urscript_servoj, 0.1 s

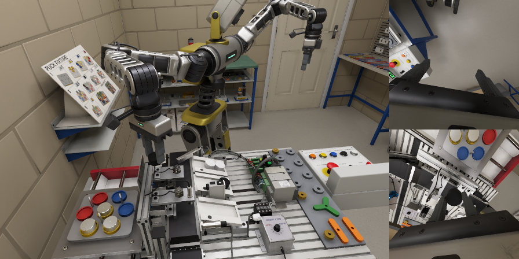R joints 62 124 -63 94 -74 92 74, 171 -620 1118, 0 0 -100, -99 17 0, 36. L joints -32 133 43 109 -55 81 -137, 397 244 1162, 0 0 -100, 0 100 0, 110. Torso joints 477. Base. Camera 520 -954 1485, -47 71 -53, 85 53 -4
servoj([1.0734, 2.1687, -1.0910, 1.6488, -1.2934, 1.6076, 1.2888]) # right
rq_move(171) # right
servoj([-0.5655, 2.3284, 0.7588, 1.8955, -0.9679, 1.4163, -2.3827]) # left
rq_move(0) # left
set_torso([0.477])
set_base([0.000, 0.000, 0.0000])

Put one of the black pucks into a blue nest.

servoj([1.0726, 2.1823, -1.1238, 1.5750, -1.2940, 1.5992, 1.4676]) # right
rq_move(191) # right
servoj([-0.5670, 2.3289, 0.7582, 1.8962, -0.9691, 1.4145, -2.3820]) # left
set_base([0.000, 0.000, -0.0002])
